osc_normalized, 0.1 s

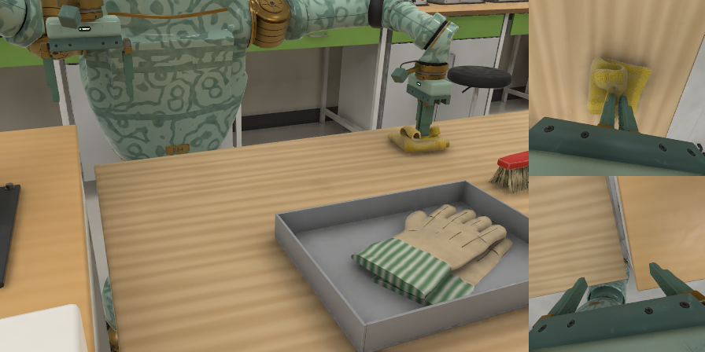R 421 -182 186, 0 0 -100, 0 -100 0, 110. L 431 514 38, 1 1 -100, -99 16 -1, 8. Camera 1294 -195 412, -85 32 -42, 35 94 1

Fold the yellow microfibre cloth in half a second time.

[0.000, 0.000, 0.000, 0.000, 0.000, 0.000, -1.00, 0.000, 0.000, 0.000, 0.000, 0.000, 0.000, 0.90]
